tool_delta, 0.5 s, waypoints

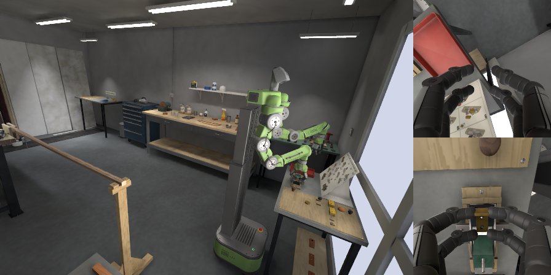R 780 720 1262, 0 100 0, -87 0 50, 13, tips 19 -15 130, 18 15 130, -18 14 130, -18 -14 129. L 1081 591 1581, 0 100 0, 89 0 46, 26, tips 18 21 146, 18 -21 147, -18 -21 147, -18 21 147. Base. Camera 766, 3 32 95, 100 -8 0

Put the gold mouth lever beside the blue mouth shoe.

R498500504500497498487t500505498i500493497m500491495r500508495 L500500500500500500499t500500500i500500500m500500500r500500500 B500500500
